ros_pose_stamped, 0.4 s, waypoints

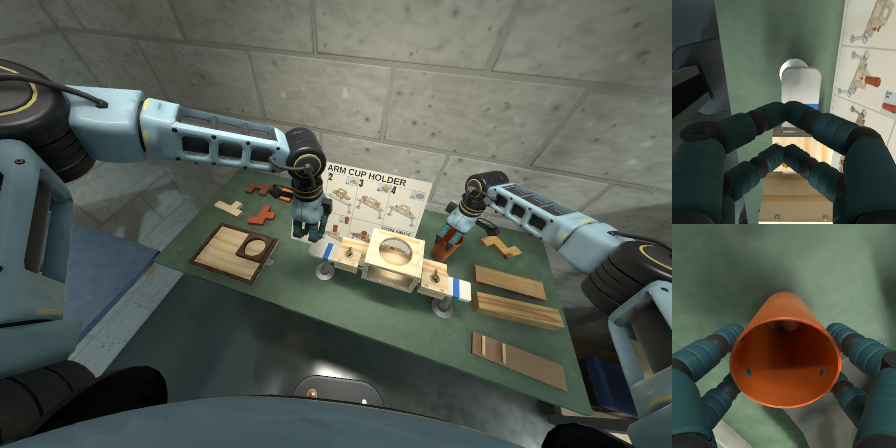R 575 -310 107, 0 0 -100, -74 67 0, 57, tips 19 -36 131, 19 37 131, -19 37 131, -19 -35 131. L 447 97 252, 0 0 -100, 98 -22 0, 0, tips 19 6 128, 19 -5 126, -19 -5 127, -19 6 126. Base. Camera 130 7 696, 62 7 -79, 11 -99 0
right_pose: {position: {x: 0.5751, y: -0.3097, z: 0.1065}, orientation: {x: -0.408, y: 0.913, z: 0.001, w: 0.002}}
right_gripper: {position: 0.0568}
right_thumb: {thumb_x: 0.0186, thumb_y: -0.0355, thumb_z: 0.1309}
right_index: {index_x: 0.0186, index_y: 0.0374, index_z: 0.1310}
right_middle: {middle_x: -0.0186, middle_y: 0.0368, middle_z: 0.1311}
right_ring: {ring_x: -0.0186, ring_y: -0.0348, ring_z: 0.1310}
left_pose: {position: {x: 0.4475, y: 0.0973, z: 0.2521}, orientation: {x: -0.779, y: -0.626, z: -0.001, w: 0.001}}
left_gripper: {position: 0.0000}
left_thumb: {thumb_x: 0.0186, thumb_y: 0.0060, thumb_z: 0.1280}
left_index: {index_x: 0.0186, index_y: -0.0047, index_z: 0.1261}
left_middle: {middle_x: -0.0186, middle_y: -0.0053, middle_z: 0.1266}
left_ring: {ring_x: -0.0186, ring_y: 0.0056, ring_z: 0.1264}
base: {forward: 0.0000, left: 0.0000, turn_left: 0.000}

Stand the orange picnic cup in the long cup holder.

right_pose: {position: {x: 0.5748, y: -0.3092, z: 0.1320}, orientation: {x: -0.408, y: 0.913, z: 0.001, w: 0.002}}
right_gripper: {position: 0.0419}
right_thumb: {thumb_x: 0.0183, thumb_y: -0.0243, thumb_z: 0.1292}
right_index: {index_x: 0.0186, index_y: 0.0204, index_z: 0.1286}
right_middle: {middle_x: -0.0186, middle_y: 0.0195, middle_z: 0.1280}
right_ring: {ring_x: -0.0186, ring_y: -0.0191, ring_z: 0.1283}
left_pose: {position: {x: 0.4473, y: 0.0974, z: 0.2521}, orientation: {x: -0.780, y: -0.626, z: -0.001, w: -0.001}}
left_thumb: {thumb_x: 0.0186, thumb_y: 0.0061, thumb_z: 0.1284}
left_index: {index_x: 0.0186, index_y: -0.0053, index_z: 0.1264}
left_middle: {middle_x: -0.0186, middle_y: -0.0058, middle_z: 0.1270}
left_ring: {ring_x: -0.0186, ring_y: 0.0061, ring_z: 0.1268}
base: {forward: 0.0001, left: 0.0004, turn_left: 0.000}
